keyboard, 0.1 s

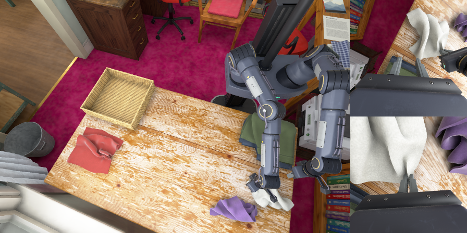R 391 1062 55, 0 100 1, -84 0 -54, 4. L 558 925 84, 1 100 -9, -99 0 -12, 38. Base. Camera 1837, -4 91 41, 100 4 0

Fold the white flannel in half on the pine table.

R> a2 r3 w1 x4 L> a2 f3 s1 e1
